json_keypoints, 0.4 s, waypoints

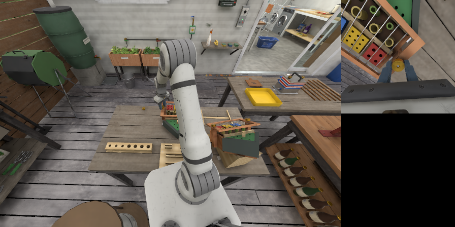R 596 8 153, 0 0 -100, -49 87 0, 29. Base. Head -17 50. Camera -2 128 789, 62 -19 -76, -29 -96 0
{"arm": {"points": [596.3, 8.1, 273.2, 608.5, -13.2, 153.2, 584.1, 29.7, 153.2]}, "base": [0.0, 0.0, 0.000], "head": [-0.299, 0.868]}

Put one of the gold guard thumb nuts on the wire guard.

{"arm": {"points": [596.2, 7.2, 272.9, 601.4, -14.2, 152.9, 591.0, 28.7, 152.9]}}
